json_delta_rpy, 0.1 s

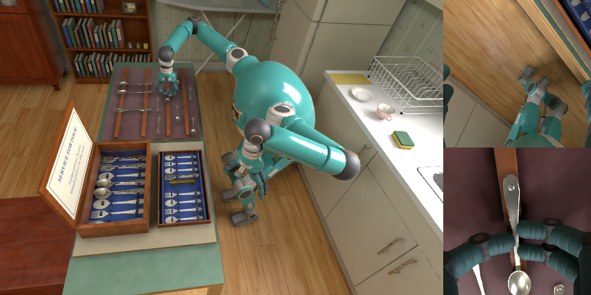R 436 -290 25, 0 0 -100, -97 23 0, 1, tips 0 -10 130, 12 7 131, -12 7 131. L 319 440 186, -1 0 -100, 57 -82 -1, 126, tips 0 75 145, 12 -74 147, -12 -74 147. Base. Camera 629 894 914, -29 -62 -73, -94 32 10

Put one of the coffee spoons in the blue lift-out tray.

{}
